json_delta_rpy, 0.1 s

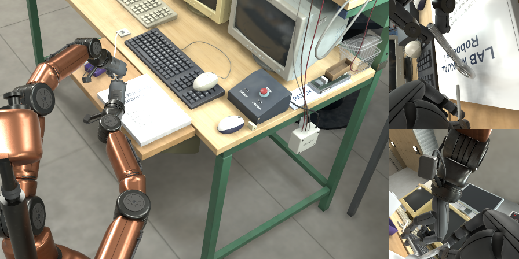R 518 474 94, 55 62 -57, 37 43 82, 0, tips 13 31 104, 13 48 105, 6 37 56, -8 35 49. L 566 573 48, 17 48 -86, -81 57 15, 0, tips 12 -30 104, 13 -46 106, 5 -36 62, -8 -34 55. Camera -230 -808 1399, 46 54 -71, 80 -59 8

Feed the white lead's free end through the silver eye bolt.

{"right": {"position": {"x": 3.0, "y": -1.4, "z": 0.7}}, "left": {"position": {"x": -0.2, "y": -0.7, "z": 0.3}}}
